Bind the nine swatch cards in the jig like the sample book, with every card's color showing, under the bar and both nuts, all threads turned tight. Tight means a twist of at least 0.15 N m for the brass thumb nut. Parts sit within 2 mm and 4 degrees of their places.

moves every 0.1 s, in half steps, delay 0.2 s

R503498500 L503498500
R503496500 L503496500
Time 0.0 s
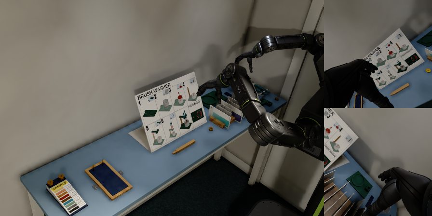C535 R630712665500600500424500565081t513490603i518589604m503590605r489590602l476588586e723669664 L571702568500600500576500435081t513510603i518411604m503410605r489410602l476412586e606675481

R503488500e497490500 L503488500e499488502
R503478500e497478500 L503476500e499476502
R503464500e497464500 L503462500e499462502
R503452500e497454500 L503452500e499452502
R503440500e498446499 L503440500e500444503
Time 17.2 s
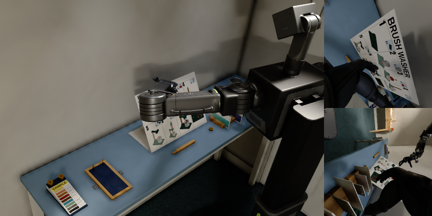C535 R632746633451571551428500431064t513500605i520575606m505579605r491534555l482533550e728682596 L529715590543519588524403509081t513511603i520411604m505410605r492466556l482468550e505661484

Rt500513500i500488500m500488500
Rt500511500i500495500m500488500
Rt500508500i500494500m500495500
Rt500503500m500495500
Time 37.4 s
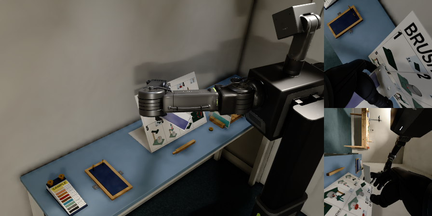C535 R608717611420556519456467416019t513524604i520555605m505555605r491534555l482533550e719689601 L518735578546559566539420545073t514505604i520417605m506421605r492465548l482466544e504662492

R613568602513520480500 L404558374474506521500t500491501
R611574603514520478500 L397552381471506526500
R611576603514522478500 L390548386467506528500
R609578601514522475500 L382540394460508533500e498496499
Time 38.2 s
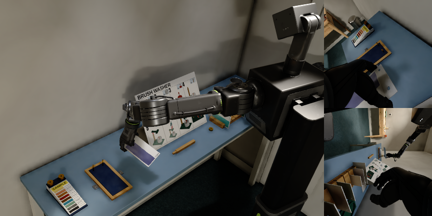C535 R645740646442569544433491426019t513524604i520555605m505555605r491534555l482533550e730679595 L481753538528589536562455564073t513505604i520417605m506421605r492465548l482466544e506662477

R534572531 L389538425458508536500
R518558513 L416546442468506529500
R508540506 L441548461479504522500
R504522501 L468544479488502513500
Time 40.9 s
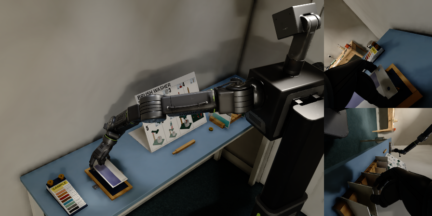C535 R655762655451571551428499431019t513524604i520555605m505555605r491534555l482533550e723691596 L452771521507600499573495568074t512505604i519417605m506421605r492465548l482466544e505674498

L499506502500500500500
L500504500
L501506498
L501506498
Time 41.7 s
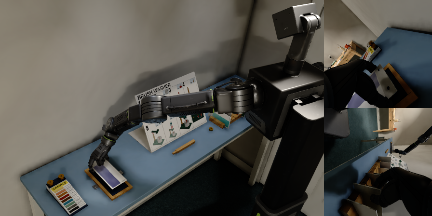C535 R655767655451571551428500431019t513524604i520555605m505555605r491534555l482533550e721694595 L450774523509600497573495568073t513505604i519417605m505421605r492465548l482466544e507678504

hold
hold
hold
hold
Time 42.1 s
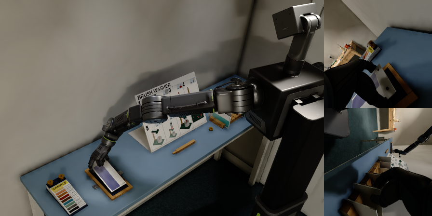C535 R655767655451571551428499431019t513524604i520555605m505555605r491534555l482533550e721694595 L450775523509600497573495569073t512505604i519417605m505421605r492465548l482466544e507679504

hold
R498498499
hold
hold
R500498497
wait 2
L501496498
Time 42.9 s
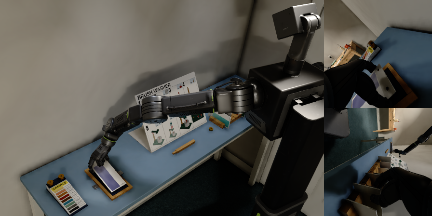C535 R655767655451571551428499431019t513524604i520555605m505555605r491534555l482533550e721694595 L450775523509600497573495568073t512505604i519417605m505421605r492465548l482466544e507679504

L501494498t502490502
L501488498
L502484497
R501500498 L502484497
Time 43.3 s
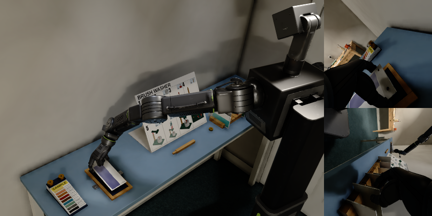C535 R655767655451571551428500431019t513524604i520555605m505555605r491534555l482533550e721694595 L450775523509600497573495568073t513505604i519417605m505421605r492465548l482466544e507679504

L502486497
L502492497498500499500t499491501
L506494495496500495500
L510498490492500491500
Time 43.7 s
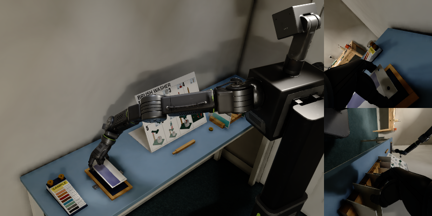C535 R655767655451571551428500431019t513524604i520555605m505555605r491534555l482533550e721694595 L450772523509600497573495569073t513505604i519417605m505421605r492465548l482466544e506677502

L515498486488500489500
L517498480485500486500
L518498479485502486500
L516498482487502488500
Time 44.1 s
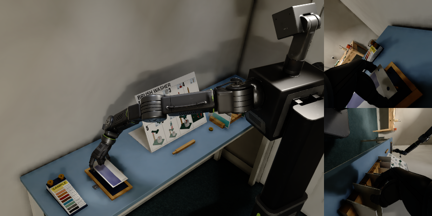C535 R655767655451571551428500431019t513524604i520555605m505555605r491534555l482533550e721694595 L452772522513599493572495569073t512505604i519417605m505421605r492465548l482466544e506677503

L512500487490500490500
hold
hold
hold
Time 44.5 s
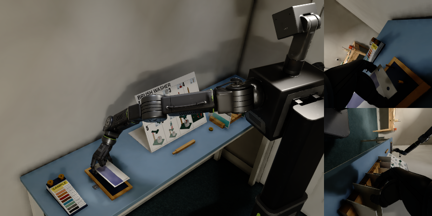C535 R655767655451571551428500431019t513524604i520555605m505555605r491534555l482533550e721694595 L455772519520597485573495569073t512505604i519417605m505421605r492465548l482466544e506678504

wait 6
L500498500502500501500t501491502
L498498503502500504500
L494498508505500506500
L490498513508502509500
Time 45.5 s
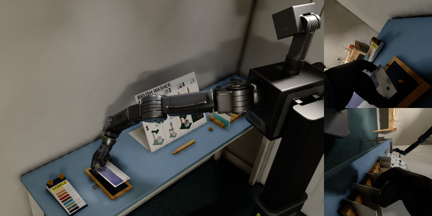C535 R655767655451571551428500431019t513524604i520555605m505555605r491534555l482533550e721694595 L455772519521597485572495569074t512505604i519417605m505421605r492465548l482466544e507678504

L488500516510500510500
L487500518512500511500
L486500515510500510500
L492502511508500509500
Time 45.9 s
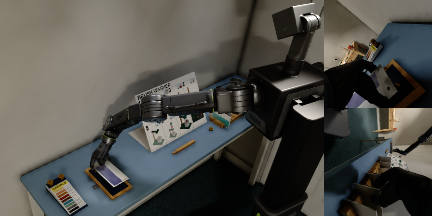C535 R655767655451571551428500431019t513524604i520555605m505555605r491534555l482533550e721694595 L453772521516598489573495569074t513505604i519417605m505421605r492465548l482466544e507678504

L495502506
L499502502
L500502500
L501504498
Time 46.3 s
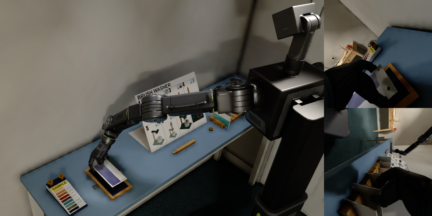C535 R655767655451571551428500431019t513524604i520555605m505555605r491534555l482533550e721694595 L451773523512599494573496568074t513505604i519417605m505421605r492465548l482466544e507678504

L501506498
L501506498
L501506498
L501506498
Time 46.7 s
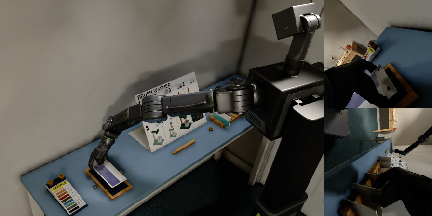C535 R655767655451571551428500431019t513524604i520555605m505555605r491534555l482533550e721694595 L451774523512599494573496568074t513505604i519417605m505421605r492465548l482466544e507679505

hold
L501502498
hold
hold
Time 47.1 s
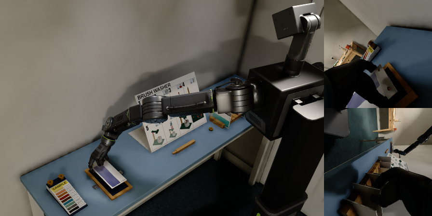C535 R655767655451571551428500431019t513524604i520555605m505555605r491534555l482533550e721694595 L451775523512599494573496568074t513505604i519417605m505421605r492465548l482466544e507680506

hold
Rt500504500i500496500m500495500 L501500498t501487502i500509502m500503500r499499499
L501502498t501486502m500504500l499499499
Ri500496500m500495500 L503506500
Rt500503500i500496500m500495500 L503510500i500510502
Rt500503500i500496500m500495500 L503514500
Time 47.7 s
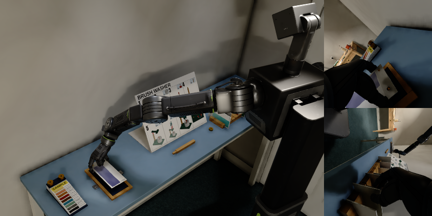C535 R655767655451571551428500431013t513526604i520553605m505552605r491534555l482533550e721694595 L450776523512599494573496568073t513505604i520417605m505421605r491464548l482465544e508681506

Rt500503500i500496500m500495500 L501514498i499510501
Rt500503500i500496500m500495500 L502510497
Rt500503500i500496500m500496500 L502508497
Rt500503500i500495500
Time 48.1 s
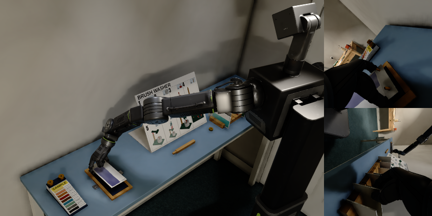C535 R655767655451571551428500431006t513529604i520549605m505547605r491534555l482533550e721694595 L451777523512599494573496568073t513505604i520417605m505421605r491464547l481465543e509683508

Rt499500500i500497500m500499499
Rt500504498i499499499m500497498r500500499
Rt501509497i499498498m500495497r500500497l501500498
Rt501512496i499497498m499494497
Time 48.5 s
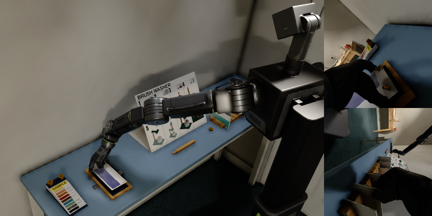C535 R655767655451571551428500431000t513531605i520544605m505544606r491534555l482533550e721694595 L451779523512599494573496568073t513505604i519418605m505421605r491464547l481465543e509684508

hold
Ri499497499r500500498l501500498
Rr500500498
Rm500493497r500500498l500500498
Rr500500498l500500498
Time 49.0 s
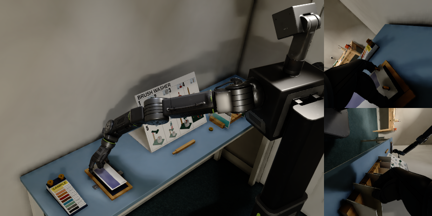C535 R655767655451571551428500431000t513533604i520544604m505543605r491534552l483533547e721694595 L451779523512599494573496568073t513505604i519418605m505421605r491464547l481465543e509684508

R501496498
R501490498r500501498l500501498 L501502498
R501476498500500503500 L501504498
R501458498 L501506498500502500500
R504434498r500501498l500501499 L501506498t500493501i500504501m500501500
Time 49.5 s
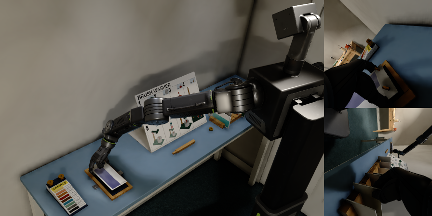C535 R655767655451571551428500431000t513532604i520544605m505543606r492534550l482533545e721694595 L451779523512599494573496568073t513505604i519418605m505421605r491464547l481465543e509684508

R503410500 Lt499500500i500500501m500501500
R501390498 Lt500501500i500499500m500499500
R498376496 Lt500501500i500499500m500498500
R490378487498498503500 Lt500501500i500499500m500497500
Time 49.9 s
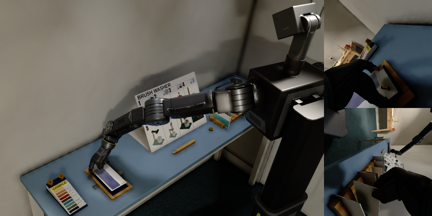C535 R655755655450570551428499431000t513533604i520544605m505543606r492535547l482534543e725688595 L451780523511599493573496568075t512507604i519416605m505421605r491464547l481465543e510685509

R476386475496494505500 Lt500502500i500498500m500496500
R456404455494490511500 L500498497t500503499i500494499m500488500r500500501l501502502
R433424433494484515500 L501492498m500486500r501503503l500501502
R412442414490480520500 L501474498r500502505l501502504
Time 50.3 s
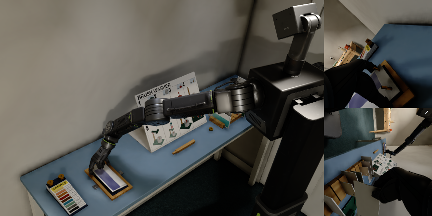C535 R653735653449570549429497430000t513533604i520544605m505543605r492535547l482534543e731675595 L451780523511599493573496568080t512509604i520414605m505420605r491464547l481465543e510685509

R399454402489478522500 L501448498i500501500m500498500r500501503e479448474
R393458395488476523500 L509424502504500498500m500502500r500500502l500500501e472426457
R390462393488476523500 L525408506511498496500m500503500r500500502l500500501
R389464395488476523500 L550408520521496488500r500501502l500500501
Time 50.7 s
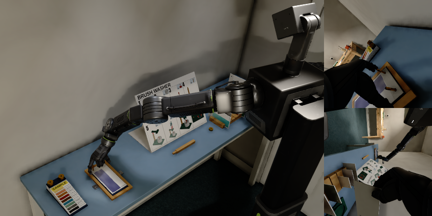C535 R638725638437567540437486423000t513533604i520544605m505543606r492535547l482534543e732673595 L450775523511599494573496568081t512511603i519410604m505408605r491466552l482467547e508682507

R385468397488476523500 L578418533536492482500r500500502
R380474400489478522500 L604432548549490474500r500500502l500500501
R373480406491480518500 L623446556558488469500l500500501
R367486411492482517500 L635454563562488467500l501500501
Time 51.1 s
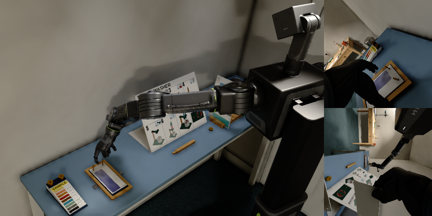C535 R618719621425560526451473417000t513533604i520544605m505543605r492535547l482534543e727680597 L459761528517598508571482568081t512511603i520411604m505410605r492467554l482467548e504668494

R362490414494484515500 L640456567564488465500l501500501
R361494416492486514500 L637454570564488465500
R359496418492486514500 L634450575562488467500l500500501
R365496420492488514500 L625442583556488469500
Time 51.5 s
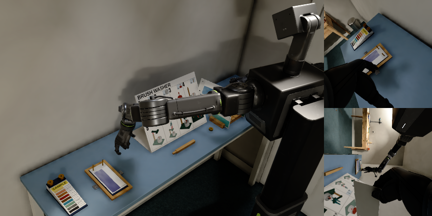C535 R595717605417554515462465414000t513533604i520544605m505542605r492535547l482534543e714693603 L482753540532585542560448560081t512511603i520411604m505410605r492467555l482467549e506662478

R377496428495488514500 L615432593550490473500
R400496440497490510500 L606422602546492475500
R428498456497494508500 L601416608542492477500
R456500472 L600414610541492478500
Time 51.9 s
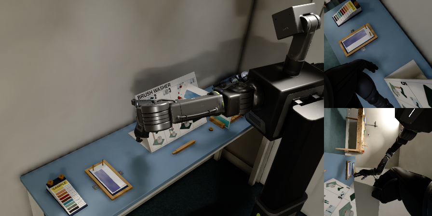C535 R575716594413549507470460413000t513533604i520544605m505542605r492535547l482534543e693703607 L500744553540564565548425545081t512511603i520411604m505410605r492467555l482467550e509661471

R481500486499498502500 L599412611541492478500
L596416609538494479500e483496550
L589422601536494482500
L572436584529496484500
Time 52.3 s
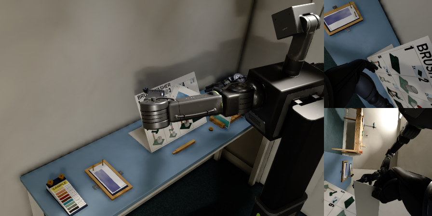C535 R565716588411546504474457413000t513533604i520544605m505542605r492535547l482534543e683706607 L516729572542542580536411528081t512511603i520411604m505410605r492467555l482467550e507661474

L555452561521496488500
L534470538516498492500
L520484517
L511492506504500498500
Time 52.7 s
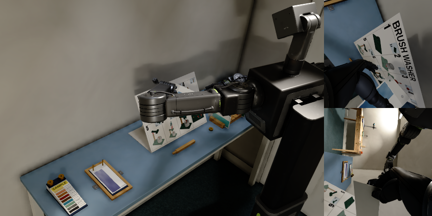C535 R565716588411546503475458413000t513533604i520544605m505542605r492535547l482534543e683706607 L529717588543522588526404511081t512511603i520411604m505410605r492467555l482467550e505660482

hold
hold
hold
hold
Rt499509497i499497499m499493496r500501499l500501499
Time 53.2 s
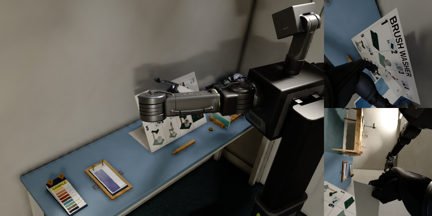C535 R565716587411546503475458413000t513533604i520544605m505542605r492535547l482534543e683706607 L531715589543519588525404509081t512511603i520411604m505410605r492467555l482467550e505661483

hold
hold
hold
hold
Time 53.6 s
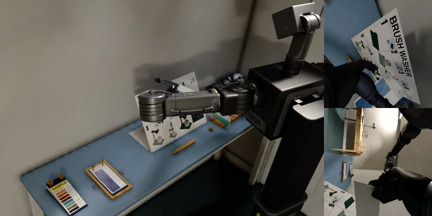C535 R565716588411546503475458413000t513533604i519545605m504542605r492536547l481535542e683706607 L531715589543519588525404509081t512511603i520411604m505410605r492467555l482467550e505661483

hold
R506498499
hold
hold
R503500500
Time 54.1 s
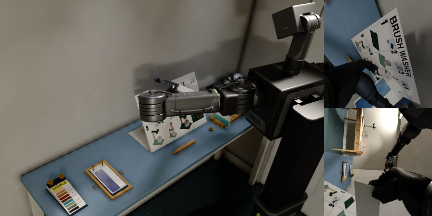C535 R565716588411546503475458413000t513533604i519545605m504542605r492536546l481535542e683705607 L530715589543519588525404509081t512511603i520411604m505410605r492467555l482467550e505661483

hold
hold
hold
hold
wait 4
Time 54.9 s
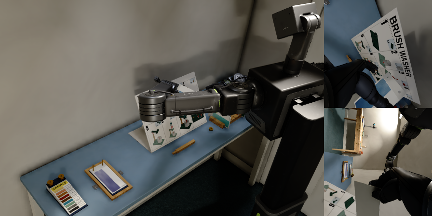C535 R565716588411546503475458413000t513533604i519545605m504542605r492536546l481535542e683706607 L530715589543519588525404509081t512511603i520411604m505410605r492467555l482467550e505661483

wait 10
Rt498509497m501495497
hold
hold
hold
Rm499493496
hold
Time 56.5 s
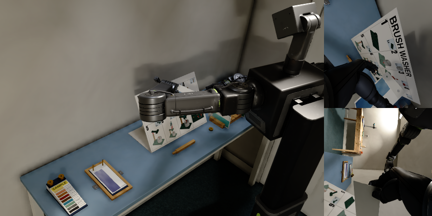C535 R565716588411546503475458413000t512533604i519545605m506543605r492536546l481535542e683706607 L530715589543519588525404509081t512511603i520411604m505410605r492467555l482467550e505661483

L502500501
L504502505498502499500
L508506513495504496500
L513510522491508496500
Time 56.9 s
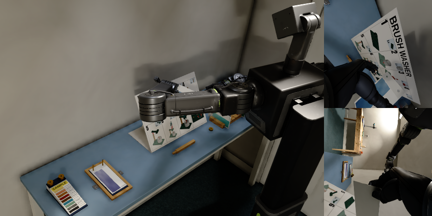C535 R565716588411546503475458413000t512533604i519545605m506543605r492536546l481535542e683706607 L530715589543519588525404509081t512511603i520411604m505410605r492467555l482467550e505661483

L516514532488510493500
Rt500509496i500497499m498493496 L520516540486512492500
L523516542488510493500
L523514540490508497500
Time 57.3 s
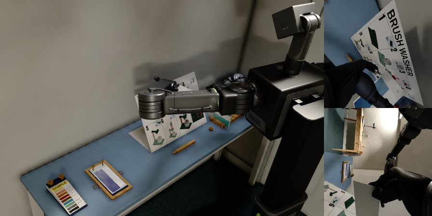C535 R565716588411546503475458413000t512533604i519545605m506543605r492536546l481535542e683706607 L532717592546521586523403511081t512511603i520411604m505410605r492467555l482467550e504661489

L522508534489504502500e499494559
L520504527485500506500e501492556
L517498520482498511500e502486554
L514496515480498513500
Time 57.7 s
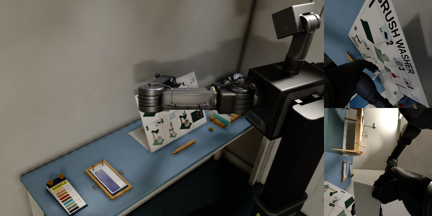C535 R565716588411546503475458413000t512533603i520545605m505542605r492536546l481535542e683706607 L535720599552526581521404518081t512511603i520411604m505410605r492467555l482467550e503662499

L510496510482498514500
L508496506486498512500
L506498502490500507500
L504498501495500504500
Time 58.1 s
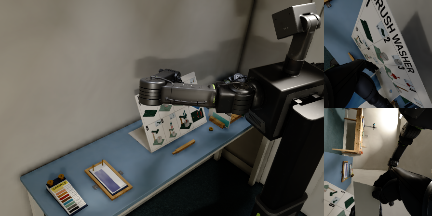C535 R565716588411546503475458413000t512533603i520545605m505542605r492536546l481535542e683706607 L537721603549538578527408528081t512511603i520411604m505410605r492467555l482467550e504659506

hold
hold
hold
hold
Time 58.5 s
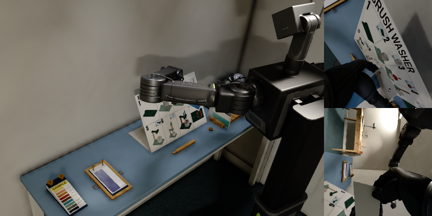C535 R565716588411546503475458413000t512533603i520545605m505542605r492536546l481535542e683706607 L538721603548543577529410532081t512511603i520411604m505410605r492467555l482467550e504659509

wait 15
L503500500501500498500
L503500500504500498500
L504500501505502496500
L506500499506502495500
hold
hold
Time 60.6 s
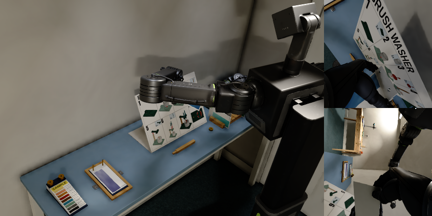C535 R565716588411546503475458413000t512533603i520545605m505542605r492536546l481535542e683706607 L538721603548541577528409531081t512511603i520411604m505410605r492467555l482467550e504659508

L504500498501500498500
hold
Lt500489501i500510501m500506500
Rt500508497i499496498 Lm500512500
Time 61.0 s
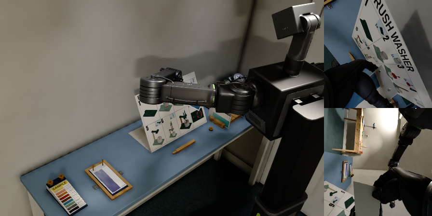C535 R565716588411546503475458413000t512533603i520545605m505542605r492536546l481535542e683706607 L538721603549539578527408529081t512511603i520411604m505410605r492467555l482467550e504660508

Lt500491501i500509501
Lt500499501i500501501m500505500
Lt500493501i500506501m500499500
Lt500487501i500508501m500501500r500499498l500500499
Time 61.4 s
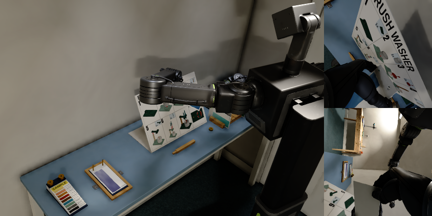C535 R565716588411546503475458413000t513533603i520544605m505542605r492536546l481535542e683706607 L538721603550539578526408529073t513504604i520416604m505420605r492467555l482467550e504660508

Lt500486501r500500497l501500498
Lt500488501m500503500
Lr500500498l501500498
Lr500500498l500500498
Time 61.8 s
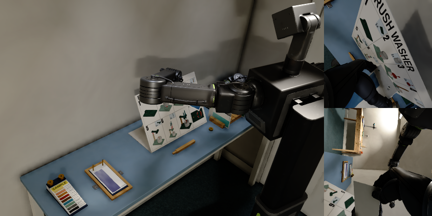C535 R565716588411546503475458413000t513532603i520544605m505542605r492536546l481535542e683706607 L538721603550539578526408529073t513503604i520416604m505420605r492466554l482467549e504660508

hold
Lr500500498l500500498
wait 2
Rt500505499i500498500m500497499
Rt501500500i500499500m500499500 Lr500499499l500499499
Rt500499500i500501500m500501500
Rt500498499i500502499m500502499
Ri500503499m500503499
Rt499497500i500503500m500503500 Li500509502r500499499
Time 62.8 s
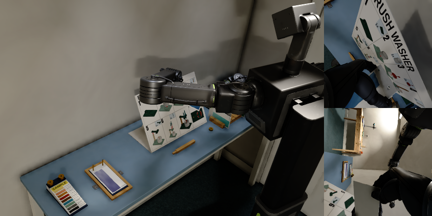C535 R565716588411546503475458413000t513531604i520545605m505543606r492536546l481535542e683706607 L538721603550539578526408529072t513503604i520416604m505420605r492466549l482466545e504660508

Rt499493501i500507501m500510501r500499503l500499503
Rt500494501i500507501m500510500l500499502
Rt500496501r500498506l500499504
Rr500499503l501498503
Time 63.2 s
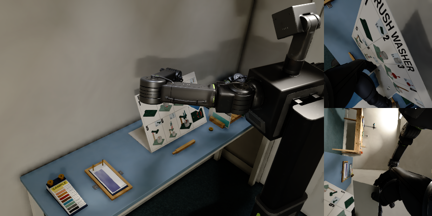C535 R565716588411546503475458413008t513528604i520549605m505547605r492536547l481535543e683706607 L538721603550539578526408529072t512503604i520416604m505420605r492465548l482466544e504660508

Ri500501500l501499504
Rr500500502
Rl500500503
Lt502490501i499509501
